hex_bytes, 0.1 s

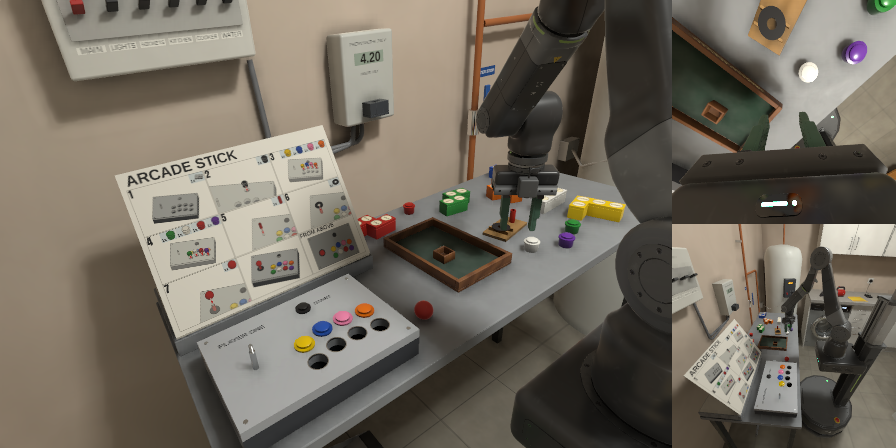R 338 409 728, -1 100 0, 98 1 -21, 43. Base. Camera 1305, -4 46 89, 100 9 0

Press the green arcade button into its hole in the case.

8C88DA8127F87E77DE9C4800800800
